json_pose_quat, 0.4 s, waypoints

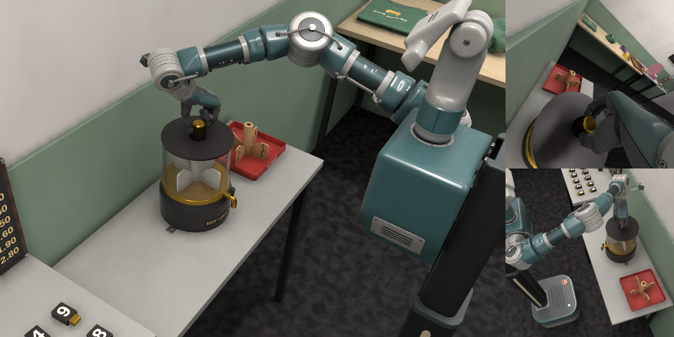R 591 -10 290, -2 0 -100, -25 -97 0, 33, tips 15 23 124, 24 70 125, 6 71 125, -10 40 62, -21 39 56. Base. Camera -39 868 1054, 36 -68 -64, -84 -53 10
{"arm": {"position": [0.591, -0.010, 0.290], "rotation": [0.001, 0.992, -0.125, -0.009], "gripper": 0.033, "thumb": [0.015, 0.023, 0.124], "index": [0.024, 0.070, 0.125], "middle": [0.006, 0.071, 0.125], "ring": [-0.010, 0.040, 0.062], "little": [-0.021, 0.039, 0.056]}, "base": [0.000, 0.000, 0.000]}

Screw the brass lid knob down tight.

{"arm": {"position": [0.591, -0.009, 0.291], "rotation": [-0.004, 0.948, 0.317, -0.006], "ring": [-0.010, 0.040, 0.066], "little": [-0.021, 0.039, 0.059]}}
